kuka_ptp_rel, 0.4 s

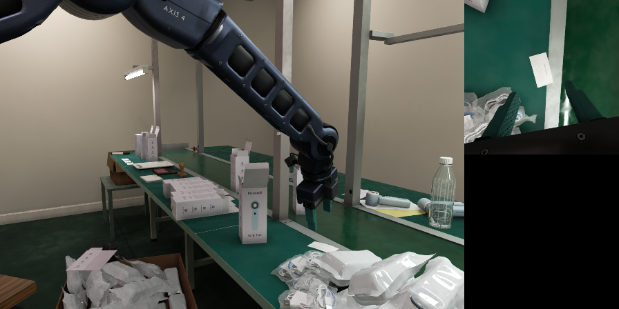R joints -45 58 8 67 10 35 68, 751 706 104, 8 41 -91, 43 81 40, 65. Camera 777 -113 382, -29 94 -15, 95 30 0

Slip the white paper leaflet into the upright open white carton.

PTP_REL {A1 -0.44, A2 6.62, A3 0.17, A4 -11.54, A5 0.09, A6 9.43, A7 0.26}
